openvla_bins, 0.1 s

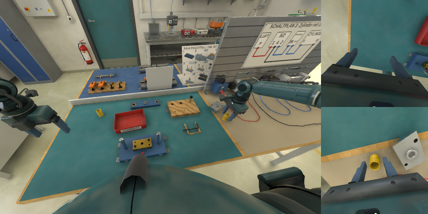R 396 51 635, 0 70 71, -18 -70 69, 48. L -429 98 424, 0 70 71, 99 -12 12, 95. Base. Head -10 45. Camera 520, 0 -71 -71

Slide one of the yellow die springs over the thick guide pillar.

128 128 128 128 128 128 18 128 128 128 128 128 128 220 128 128 128 128 128
